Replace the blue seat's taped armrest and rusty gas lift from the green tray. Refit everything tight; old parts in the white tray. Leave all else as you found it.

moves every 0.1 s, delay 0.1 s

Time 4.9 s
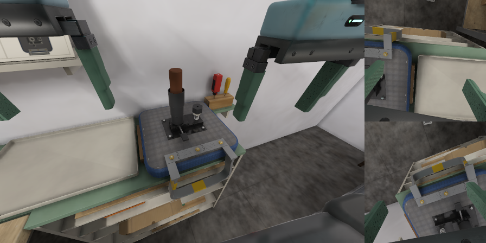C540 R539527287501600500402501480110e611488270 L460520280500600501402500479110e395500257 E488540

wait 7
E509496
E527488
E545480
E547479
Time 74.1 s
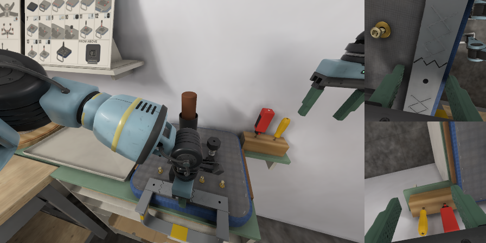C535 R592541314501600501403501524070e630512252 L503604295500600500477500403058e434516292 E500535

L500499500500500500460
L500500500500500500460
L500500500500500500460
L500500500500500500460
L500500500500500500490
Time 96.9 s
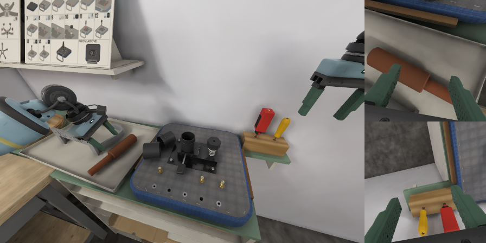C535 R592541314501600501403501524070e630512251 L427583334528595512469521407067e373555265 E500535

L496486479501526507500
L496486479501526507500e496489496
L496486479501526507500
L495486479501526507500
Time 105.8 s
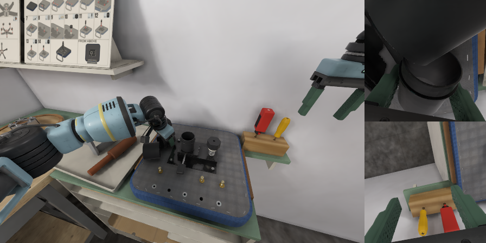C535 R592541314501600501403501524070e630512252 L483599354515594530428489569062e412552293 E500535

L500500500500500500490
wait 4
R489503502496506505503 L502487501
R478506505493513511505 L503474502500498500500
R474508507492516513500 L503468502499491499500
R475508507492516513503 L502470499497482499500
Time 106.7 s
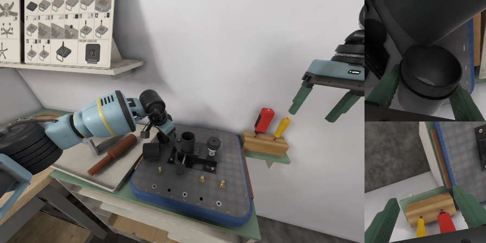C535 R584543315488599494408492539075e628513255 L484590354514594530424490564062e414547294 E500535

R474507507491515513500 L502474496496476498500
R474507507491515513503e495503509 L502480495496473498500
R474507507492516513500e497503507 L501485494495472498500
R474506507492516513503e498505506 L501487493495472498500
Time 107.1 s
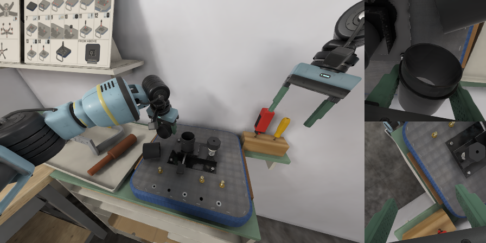C535 R573546319468594487423482561081e626515260 L485581352505596527405496531062e419542295 E500535

R475506508492516513500 L501488493494471497500
R475507508491515513500 L501491493493472496500
R475505508492515513500 L501490493493472496500
R474506509492516513505 L502491493493472495500
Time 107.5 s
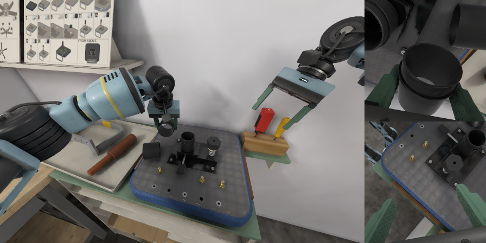C535 R562549322448584485443478579084e625518262 L485576349501598519401503489062e423539295 E500535

R475505509492516513500 L503492493493473494500
R475505509492515513503 L504492493492473494500
R475505509492516513500e502506501 L504493493491473493500
R476506510492516513503 L504493493491473493500
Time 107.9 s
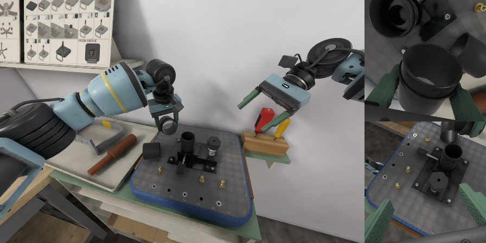C535 R550551326430571490468481593092e626522263 L486573346505600508414508450062e425539296 E500535

R476505510492516513500 L504494493491474492500
R476506510492515513500 L506494494492474491500
R477505510492515513500 L506494495492474490500
R477505510492516513505 L507495494491474489500
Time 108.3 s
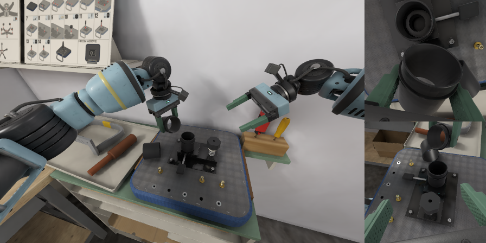C535 R540554330417555501493489599095e627526264 L489570343517599499441509420062e424540296 E500535

R477505510492516513500 L508495494491475487500
R479505510492515512500 L510495495492477486500
R487503506495509507500 L511496496493478484500
R496501502499503503500 L513496496493479481500
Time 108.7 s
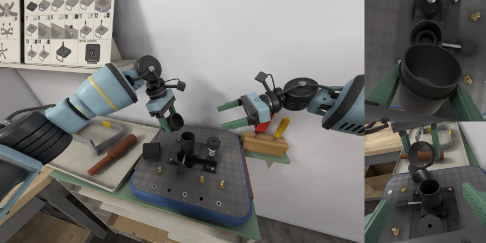C535 R531556334411543513514500599100e628530265 L493568341538593497475507403062e418545295 E500535

L515496497495481478500
R500500500500500500500 L516498498497483477500e476525491
L517498499498485475500e476528489
L517498500499487474500
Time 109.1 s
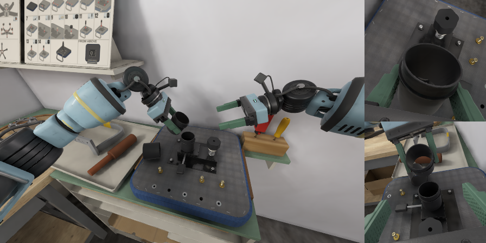C535 R531556334410542513515500599100e628530265 L500567340567574505503505400062e409556291 E500535

L517500500500488473500
L518502500501489473500
L518510499501492477500
L516515499502495483500
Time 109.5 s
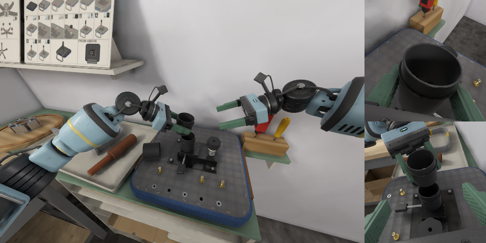C535 R531556334410542513515500599100e628530265 L507568340588545518519501402062e403572285 E500535

L510511500502498491500
L504504500501499497500
hold
hold
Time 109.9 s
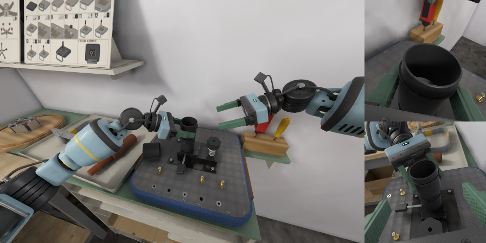C535 R531556334410542513515500599100e628530265 L510571340591537521522500402062e403577283 E500535

L499501499498500499500
L499502499497500498500
L499503499
L500504500
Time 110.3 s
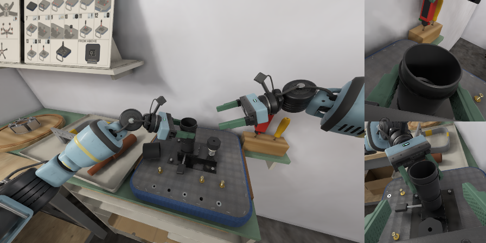C535 R531556334410542513515500599100e628530265 L510572340591536520522497402062e403578282 E500535

L500505500
L500505500
hold
hold
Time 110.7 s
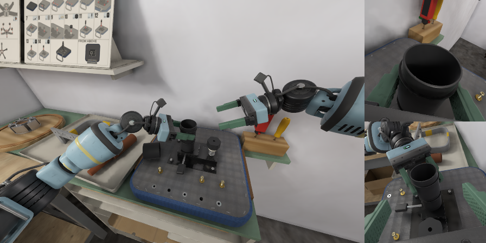C535 R531556334410542513515500599100e628530265 L510574340591536520522498402062e403579282 E500535

hold
L500505500
L500509500
L500507500
hold
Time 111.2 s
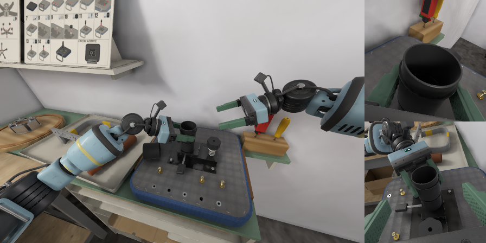C535 R531556334410542513515500599100e628530265 L510576340591536520522498402062e403580281 E500535

hold
L500500500500500500524
hold
hold
hold
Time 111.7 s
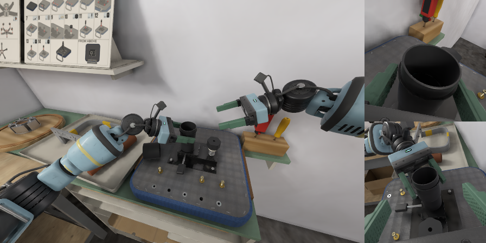C535 R531556334410542513515500599100e628530265 L509576340591536520522498402086e403580281 E500535

L498500499
L486495497
L473489495499499501500
L466487494497493505500
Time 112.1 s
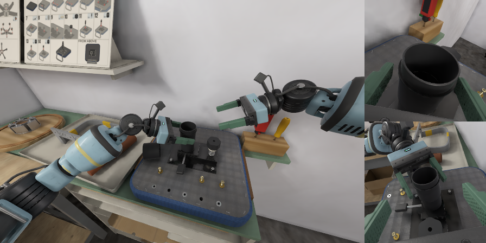C535 R531556334410542513515500599100e627530265 L505575339591536520522497403086e398579279 E500535

L466490494493487509500
L471494495490481513500
L477497497488477516500
L480498498487475517500
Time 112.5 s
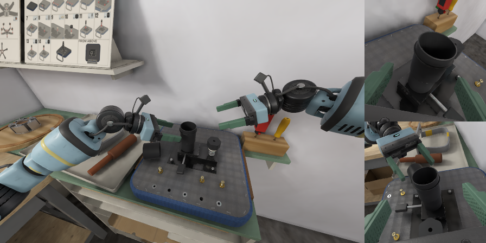C535 R531556334410542513515500599100e628530265 L492571336578552534544492411086e389568278 E500535

L481498498487474517500
L482499498486474516500
L483500498485474514500
L483501497484473512500
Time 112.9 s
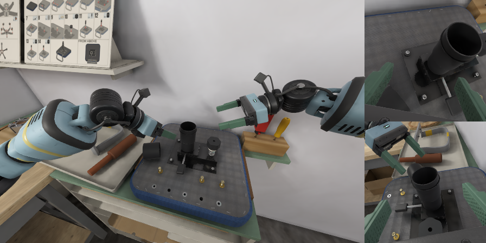C535 R531556334410542513515500599100e628530265 L484571336547576545576490436086e393557283 E500535

L484501497483473510500
L485501497483473507500
L486502497483472505503
L487503497483472503500
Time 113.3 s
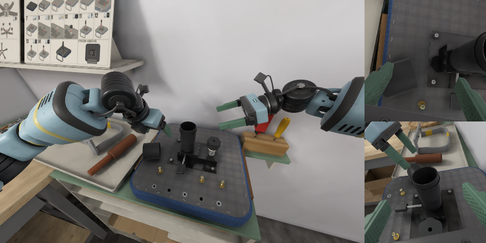C535 R531556334410542513515500599100e628530265 L477571334520590538596490474088e400550288 E500535

L489503497483472502500e511484506
L490503498483472500500e506477503
L491503498484471498500e503482501
L491504498485471496500e501486500
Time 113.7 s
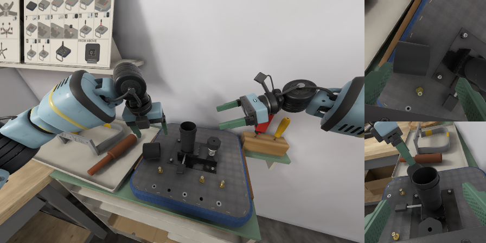C535 R531556334410542513515500599100e628530265 L472572333507598519598490519089e404543290 E500535

R500501500 L492506499486471495503e500493500
L493505500488470495500e498500499
L493506499489470494500
L493506499490470493500
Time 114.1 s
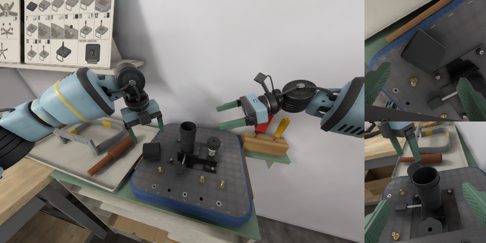C535 R531556334410542513515500599100e628530265 L469575333510600502579491561092e402543289 E500535

L494507500490469492500
L494507501492469492500
L494507502493469492500
L495508502494469492500
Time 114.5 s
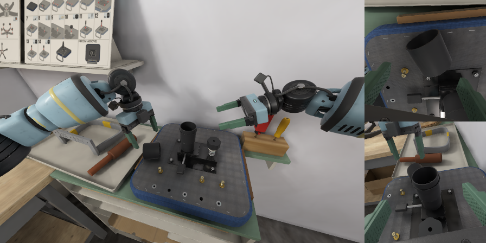C535 R531556334410542513515500599100e628530265 L466577333522597496542494591092e397547287 E500535

L495508502495469492500
L494508502496469492500
L494508503497470492500
L497505502498482495500
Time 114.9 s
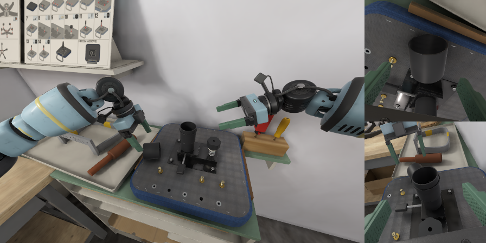C535 R531556334410542513515500599100e628530265 L464581334535594503496499600092e389552282 E500535

L499502501500494498500
hold
L500500500
L501501499
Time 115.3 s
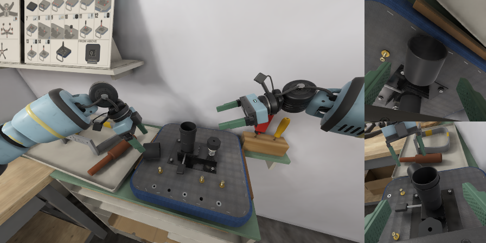C535 R531556334410542513515500599100e628530265 L463582335537593506485500599092e388552281 E500535

L504510500
L508520500499501500500
L510524500
L509522501500501500500
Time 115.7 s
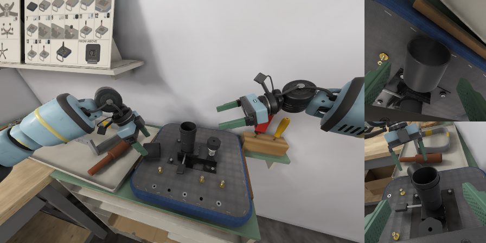C535 R531556334410542513515500599100e628530265 L466589334537593505486501599092e390555281 E500535

L508519501
L507517500
L506516500
L506516501
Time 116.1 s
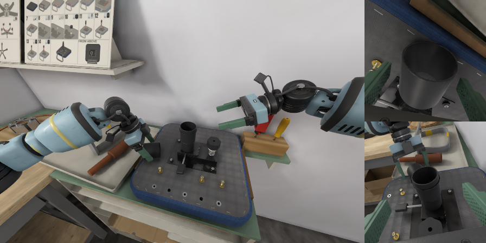C535 R531556334410542513515500599100e628530265 L469596335537593505487500599092e392559282 E500535

L504510501
hold
hold
L500500500500500500460
L500500500500500500460
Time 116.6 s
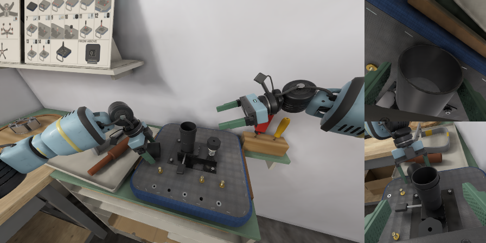C535 R531556334410542513515500599100e628530265 L470599335537593505487500599092e392560282 E500535

L500500500500500500460
L500500500500500500460
L500500500500500500490
L500499500500500500490
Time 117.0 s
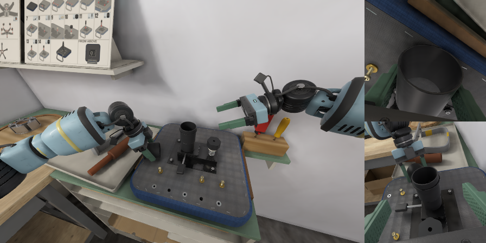C535 R531556334410542513515500599100e628530265 L470599335537593505487500599067e392560282 E500535

L500499500500500500490
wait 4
R500495500 L500486500
R500490500 L500471500500502501500e502483504
R500487499 L501464499501511504500e508477509
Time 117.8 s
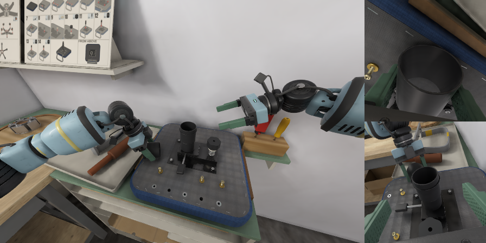C535 R531555334410542513515500599100e628529265 L470595335537593505487500599067e393557283 E500535

R500489499e499492499 L503467498502521507500e515477512
R500490500 L504472499503528508500
R500487501 L504477499503532509500
R500489501 L504483499504533510500
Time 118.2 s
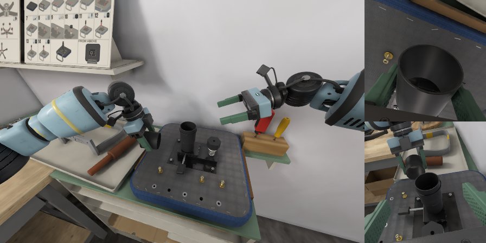C535 R531550334410542513515500599100e627527264 L471581334528596497520497598067e400548288 E500535

R500488500 L504483499506532509500
R500488499 L505483500507532509500
R499489499 L505484501509532508500
R500493500 L507485502511532507500
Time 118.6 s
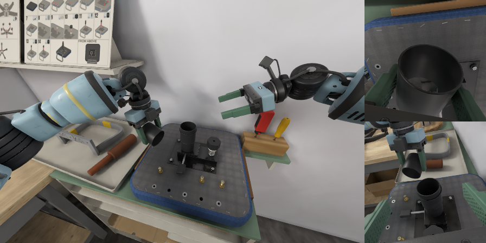C535 R531544334410542513515500599100e627525264 L474574334512599496564495576067e408541292 E500535

L507486502513531506500
R500500500 L508486502514531505500
L509486503514530503500
L510487503515530502500
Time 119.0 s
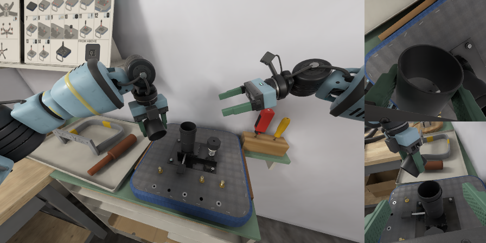C535 R531543334410542513515500599100e627524264 L477568335505599512592491537067e410537292 E500535

L510487503516530502500
L511487504517530501500
L513487504517530499500
L515488503517529497500
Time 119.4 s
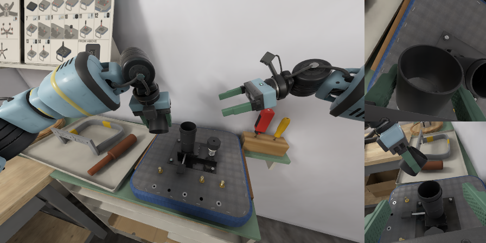C535 R531543334410542513515500599100e627525264 L481562336513594532599490490067e406536290 E500535

L517489503518529495500
L518490504518528492500
L519491504518527490500
L521492504518526487500
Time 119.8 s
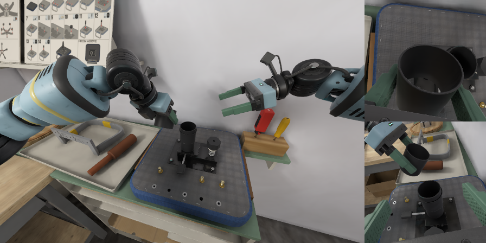C535 R531543334410542513515500599100e627525264 L489558338537581546585491448067e400542288 E500535

L522492503517525484500e485525492
L523493503516525482500e487528492
L523494502515525481500
L523497502514524481500
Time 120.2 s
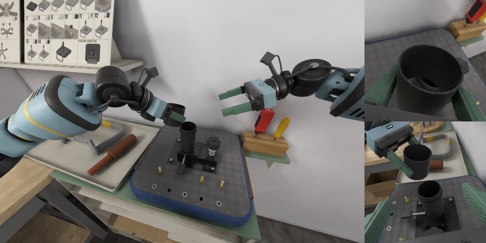C535 R531543334410542513515500599100e627524264 L499554339571557542556492418067e395554285 E500535

L523498502513523482500
L522507501509519489500
L520515500504515497500
L514512499501509501500
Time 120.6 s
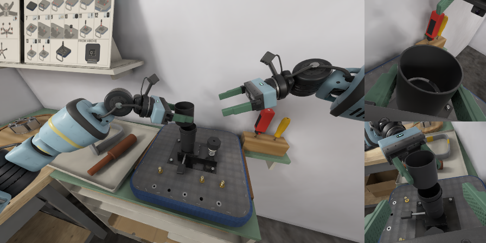C535 R531543334410542513515500599100e627524264 L508555340591535524527497404067e401565286 E500535

hold
L500501500
hold
hold
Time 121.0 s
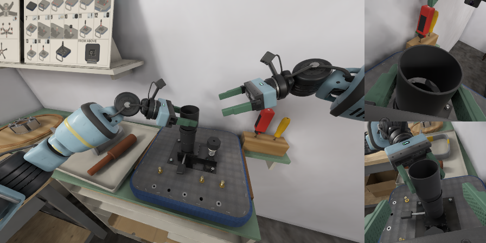C535 R531543334410542513515500599100e627524264 L511558340591536519522497402067e402566286 E500535

L498501500501500501500
L497501500503500502500
L497501500
L499503500
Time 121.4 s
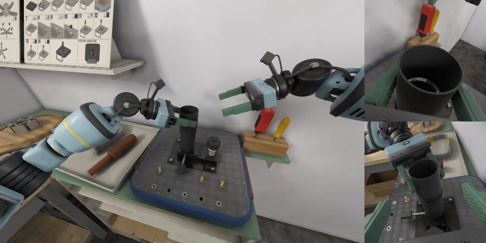C535 R531543334410542513515500599100e627524264 L510558340591537520522500402067e401566286 E500535

L500504500
L501503500
L500503500
L500503500
